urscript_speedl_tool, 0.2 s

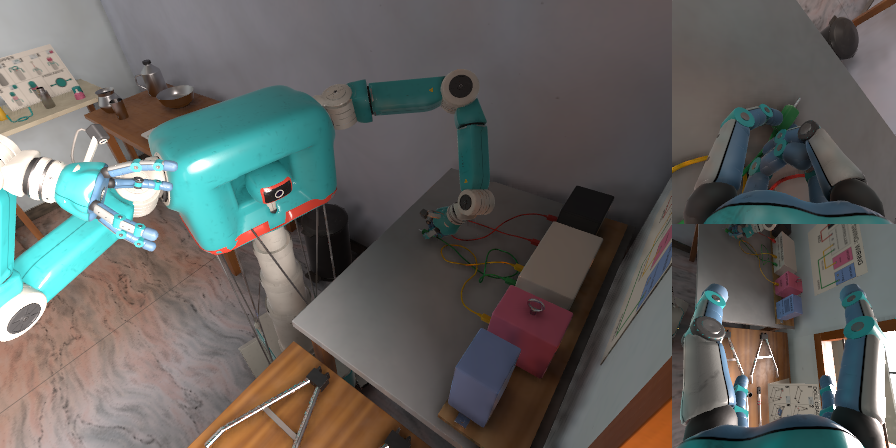R -303 334 452, 84 53 13, 23 -12 -97, 126, tips 0 -73 123, 72 0 123, 0 72 123, -72 0 123. L 207 809 861, -44 81 39, -60 -59 54, 0, tips 0 -16 97, 11 0 120, 0 16 73, -11 0 121. Base. Camera 834, -6 65 75, 100 10 0

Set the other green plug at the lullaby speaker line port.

speedl(in_tool([0.000, 0.000, 0.000, 0.00, 0.00, 0.00]), a=5) # right
rq_move(0) # right
set_thumb([0.000, 0.000, 0.000]) # right
set_index([0.000, 0.000, 0.000]) # right
set_middle([0.000, 0.000, 0.000]) # right
set_ring([0.000, 0.000, 0.000]) # right
speedl(in_tool([0.069, 0.042, -0.110, -0.01, 0.20, -0.21]), a=5) # left
rq_move(255) # left
set_thumb([0.000, 0.000, 0.000]) # left
set_index([0.000, 0.000, 0.000]) # left
set_middle([0.000, 0.000, 0.000]) # left
set_ring([0.000, 0.000, 0.000]) # left
set_base([0.000, 0.000, 0.00])
